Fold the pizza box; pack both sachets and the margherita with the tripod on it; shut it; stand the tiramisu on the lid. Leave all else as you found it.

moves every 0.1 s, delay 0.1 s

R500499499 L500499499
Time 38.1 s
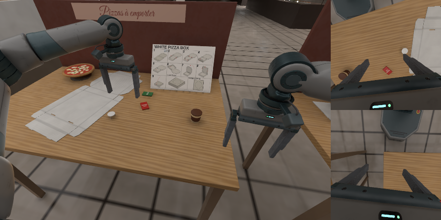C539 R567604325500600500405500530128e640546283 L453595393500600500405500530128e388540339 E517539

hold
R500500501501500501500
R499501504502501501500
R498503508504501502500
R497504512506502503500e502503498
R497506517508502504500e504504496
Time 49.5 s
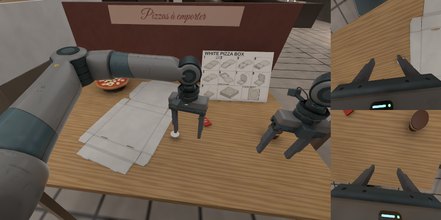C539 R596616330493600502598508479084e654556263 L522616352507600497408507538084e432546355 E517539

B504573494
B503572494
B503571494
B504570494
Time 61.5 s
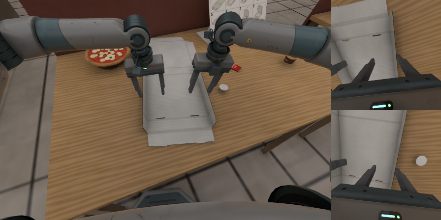C555 R538621358490599502599510509060e624557326 L487621355507600504401507491084e400549327 E494554

R534492451496500510488 L541512483497500505500e550503515
R536499448498500512500 L531535489499500503500e535518510
R537503449499500508503 L516548494
R540504450500500498500e537497452 L503545498
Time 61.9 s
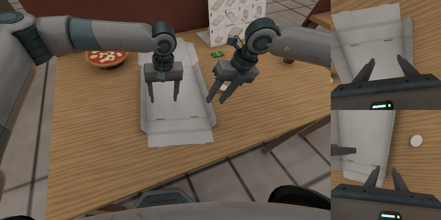C555 R550619341479598499597521509045e639557312 L499628350499600500400499491084e415548333 E494554

R541505454500500489500 L499534499
R529504468500500488500 L499519499
hold
R504502497
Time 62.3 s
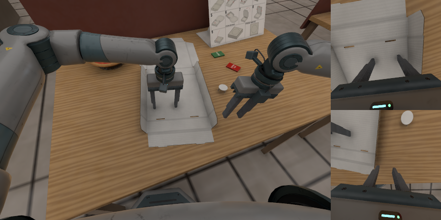C555 R563620327488599500599512509048e650556298 L500637351500600500400500491084e418556334 E494554

hold
hold
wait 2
R495507497
R491515495
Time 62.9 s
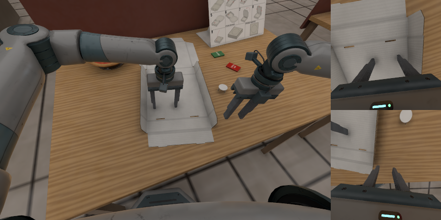C555 R564621327489599499599511509048e650556298 L500637351500600500400500490084e418556334 E494554

R489524495
R490525497
R485518498500500503500
R479507499500500506500
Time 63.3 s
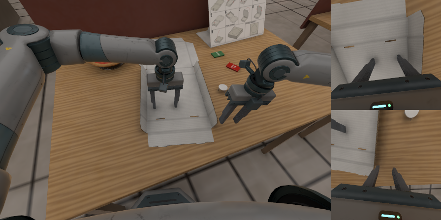C555 R561628326489599499599511509048e648559301 L500637351500600500400500490084e418556334 E494554

R473500501500500508500
R471498503499500509500
R473498509e489503515
R477497515e487499519
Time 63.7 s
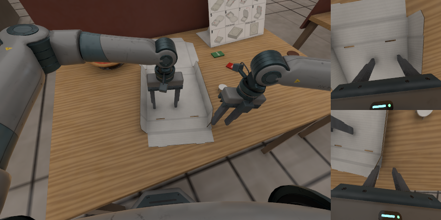C555 R552630326481598498598519509048e646562304 L500637351500600500400500490084e418556334 E494554

R483497522
R489498526
R495499529
R500500528
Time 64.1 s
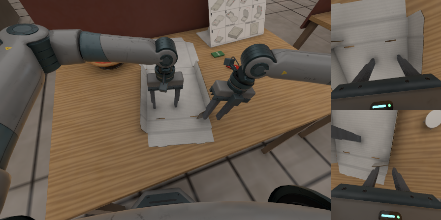C555 R546629333479598498597521509048e641562310 L500636351500600500400500490084e418556334 E494554

R502500525
R502500521
R501500513
R500500506
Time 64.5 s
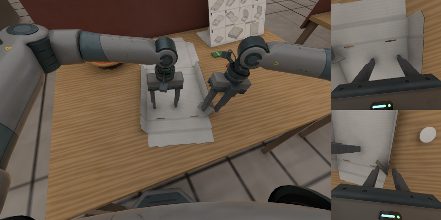C555 R546629342478598497597522509048e639562312 L500636351500600500400500490084e418556334 E494554

hold
hold
R499500500501500500460
hold
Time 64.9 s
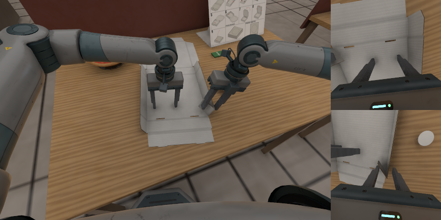C555 R546629344479598498597522509048e639562313 L500636351500600500400500490084e418556334 E494554

hold
hold
R499499499500500500497
hold
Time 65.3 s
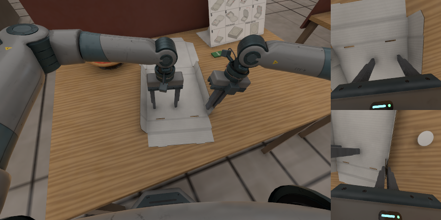C555 R546629344479598499597521509008e639562313 L500636351500600500400500490084e418556334 E494554

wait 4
R498498499499501501521
R499497500
R502485502499500501527
R508466506
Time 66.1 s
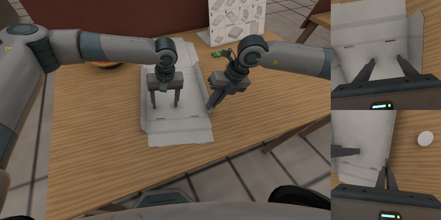C555 R546629344479598498597521509007e639562312 L500636351500600500400500490084e418556334 E494554

R509458521500501500529
R506472540
R500489557e480494522
R497498565e472498528
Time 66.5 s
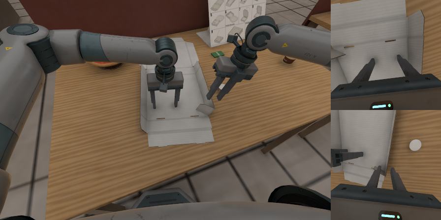C555 R549618351478598499597522508036e639558314 L500636351500600500400500490084e418556334 E494554

R496500566500500499503e470497529
R495501566
R496500567
R496500567
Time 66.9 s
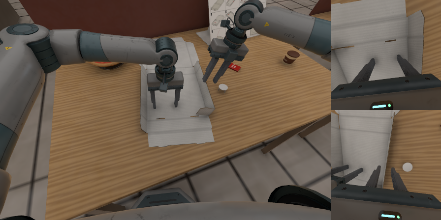C555 R548617375479598497597522508039e628556323 L500636351500600500400500490084e418555334 E494554

R497500567502500499504
R499501567502500498500
R507504565502500495504
R518509561502500492500
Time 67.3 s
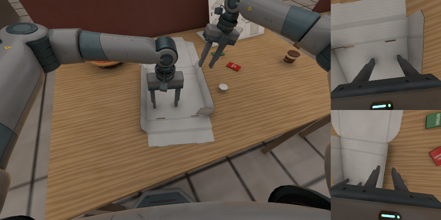C555 R547617399479598497597521508043e613556334 L500636351500600500400500490084e418555334 E494554

R520520548502500491500
R512535530502500492500
R498537513502500497500
R486524503501500502500
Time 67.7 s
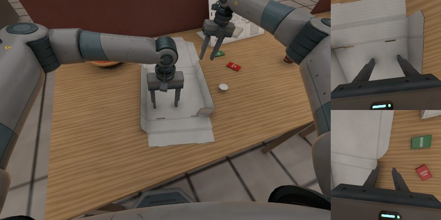C555 R552621416486599498599514509047e597556341 L500636351500600500400500490084e418555334 E494554

R478508498501500506500
R472501494500500508500
R472500489500500507500
R477498483
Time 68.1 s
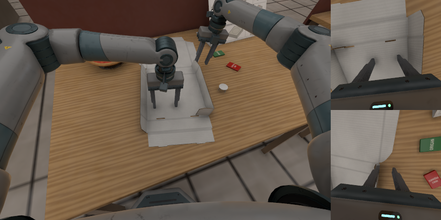C555 R546629417482598498598518509047e595560342 L500636351500600500400500490084e418555334 E494554

R484497477
R491498472
R497499471
R503500471499500501500
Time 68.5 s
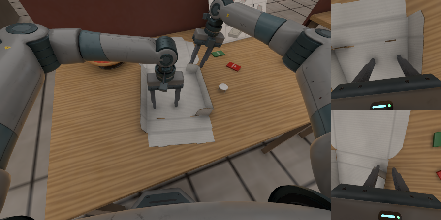C555 R539628410479598499597521509047e601561340 L500636351500600500400500490084e418555334 E494554

R505501473
R506501477
R504500483
hold
